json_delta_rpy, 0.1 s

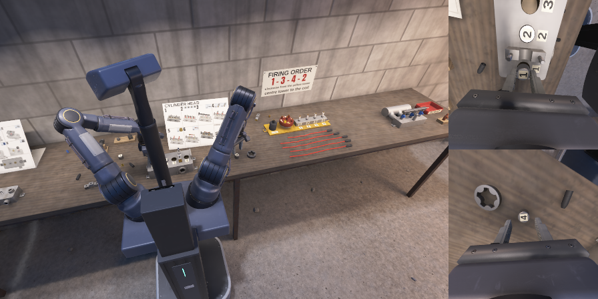R 369 -406 65, 0 -1 -100, -49 87 0, 50. L 381 102 108, 0 0 -100, -100 -1 0, 29. Base. Camera -635 -103 1037, 72 -16 -68, -23 -97 -2

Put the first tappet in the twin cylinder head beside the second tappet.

{"left": {"position": {"x": -0.5, "y": -0.3, "z": -2.1}, "rotation": {"roll": 0.0, "pitch": 0.0, "yaw": -0.2}, "grip": 0.00}}
